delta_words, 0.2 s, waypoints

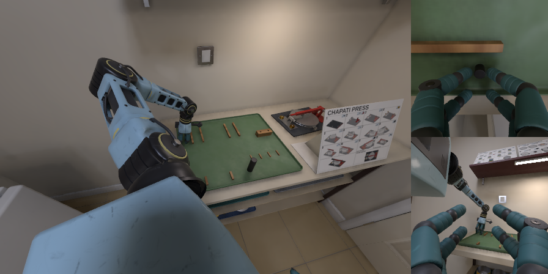R 190 441 -31, -45 -50 74, 87 -6 50, 36, tips 19 -26 131, 19 26 131, -19 26 131, -19 -27 131. L -128 566 528, -21 98 -4, 20 0 -98, 19, tips 18 17 131, 19 -18 131, -19 -19 131, -19 18 131. Base. Head 63 46. Camera 1411, 0 72 70, 100 0 0

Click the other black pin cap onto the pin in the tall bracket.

R right 0 tipnear 1 open 1t500500500i500501500m500500500r500500500 L up 1 ccw 1 close 9t501497500i500501500m500506500r500492500 B500500500
